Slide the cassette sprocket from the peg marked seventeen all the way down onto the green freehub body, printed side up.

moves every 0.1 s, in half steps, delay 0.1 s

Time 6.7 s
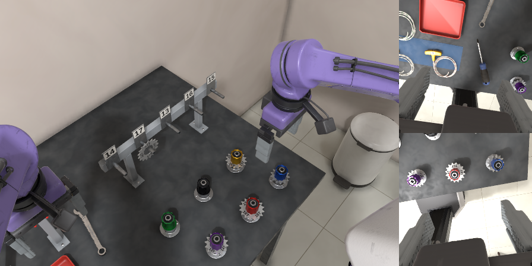C550 R542646363500600500569500573094e623614357 L437641313500600500568500573094e463564236

hold
R496502500503498499500
R489508503507496500500
R477516508517490498500
R465526512526482499500
R453534517536476498500
R445538519540474498500
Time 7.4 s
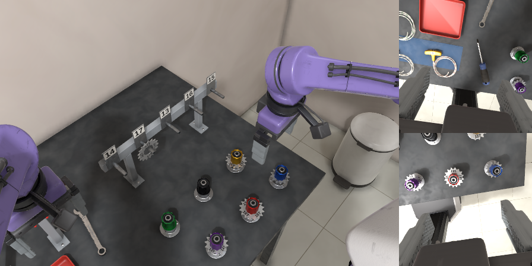C550 R539648364501600509564492576094e620610358 L438641313500600500568500573094e463564236

R441540522545472498500
R440540521545472498500
R440540521545470498500
R438540520545470498500
R438540520545470498500
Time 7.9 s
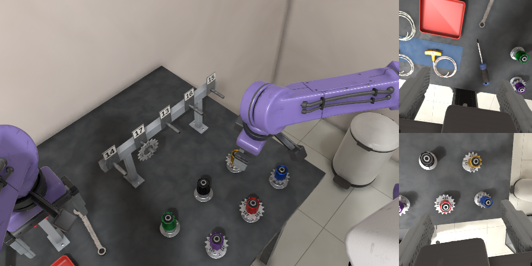C550 R527656369499593538549467581094e610603362 L438641313500600500568500573094e463564236

R436538519547470499500
R436538519547470499500e427490518
R436536519547470499500e423498518
R437538517545470498500
R435536516545470498500
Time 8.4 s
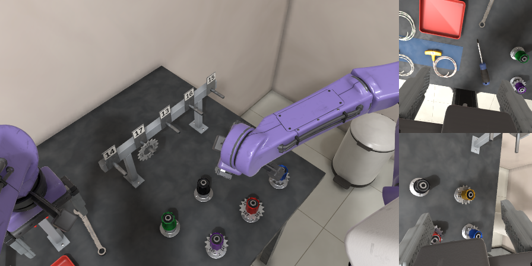C550 R516663372492579561534444576094e598601365 L437641313500600500568500573094e463565236

R435536516545470498500
R434536515545470498500
R434536515545470498500
R434534515545470498500
R435534513547470499500
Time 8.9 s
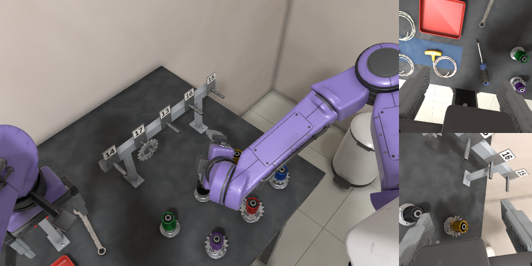C550 R502671376478555580517421559094e578602367 L437641313500600500568500573094e463564236

R436534511547472499500e416532498
R436534511548472497500e418538494
R434534510546470496500e422540492
R434534510546470496500
R432534509545470498500
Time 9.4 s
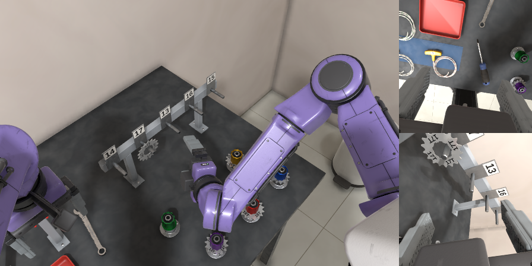C550 R491678378464532588507407536094e564607367 L437641313500600500568500573094e463565236

R435536509545470498500
R438534508543472497500
R446528506539476497500
R460520502529480498500
R472512500519486499500
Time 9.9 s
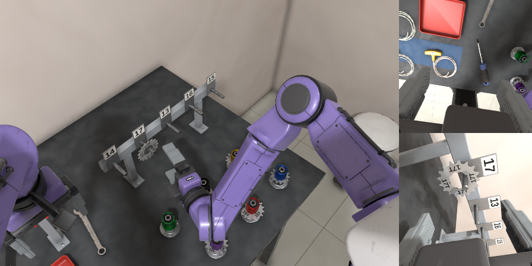C550 R477685380447505585500400506094e549616362 L437641313500600500568500573094e463564236

R487506499
hold
hold
R499500502500500500497
R490500510
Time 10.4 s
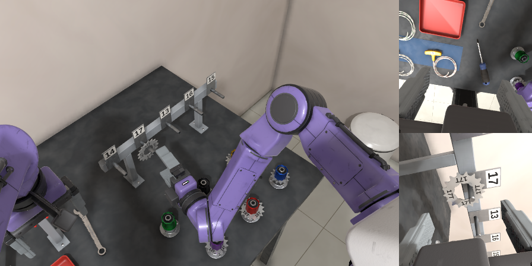C550 R475686380443500582500400500094e547617362 L438641313500600500568500573094e463564236

R479500520500500500492
R464500535
R453500545
R452500544
R456498540
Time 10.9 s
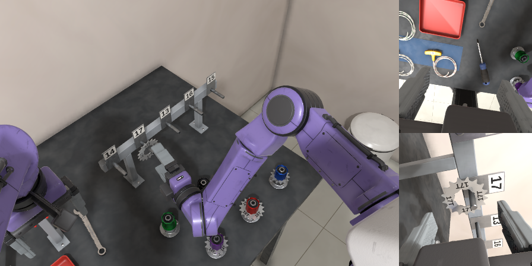C550 R469686386443500582500400500085e543617359 L438641313500600500568500573094e463564236

R466498531
R474498524
R481500517
R489500512
R494500506
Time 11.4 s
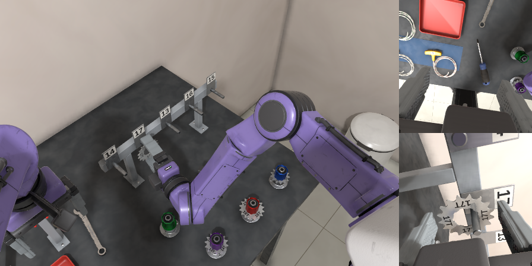C550 R463686391443500582500400500085e541617358 L437641313500600500568500573094e463564236

hold
hold
R500500500500500500473
hold
hold
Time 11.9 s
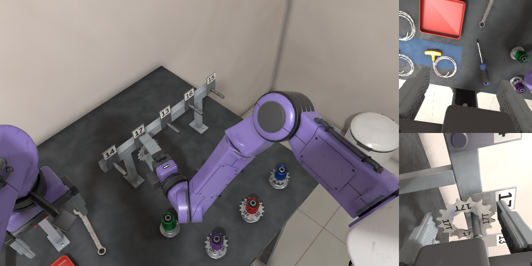C550 R463686392443500582500400500072e540617358 L438641313500600500568500573094e463564236

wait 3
R501498498
R505494496
R514490487e512492507
R525488477e519490511
R538488462498502499500e524492514
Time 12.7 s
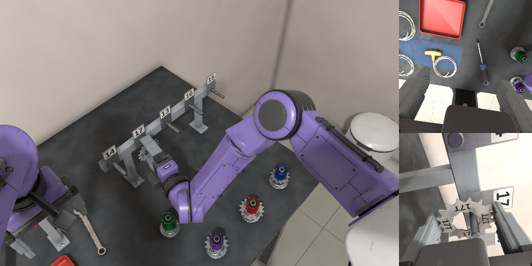C550 R464685391443500582500400500071e542616358 L437641313500600500568500573094e463564236

R545492454495506501500e526494515
R542494455486514501500e524496514
R532498461476520502500e519498511
R523500467467526504500e516500509
R517504471463530504500e510502506
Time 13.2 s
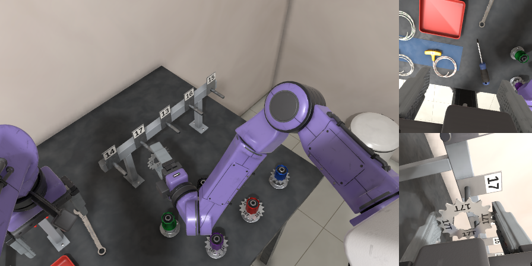C550 R471684383449507586500400509071e546615361 L438641313500600500568500573094e463565236

R514504471460532505500e507502504
R512504472459534504500e505500503
R513504470459534504500e503500502
R513504470457534503500e502498501
R513504470459532504500e503498502
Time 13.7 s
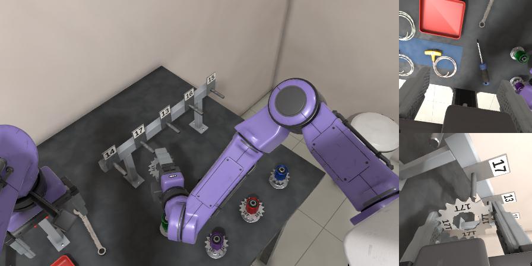C550 R474685377470533590509408537071e547615361 L437641313500600500568500573094e463565236

R511504469459532504500e502498501
R512504468459532504500e500498500
R510504467457534503500e498496499
R511504465457534503500e498498499
R511506465459534504500
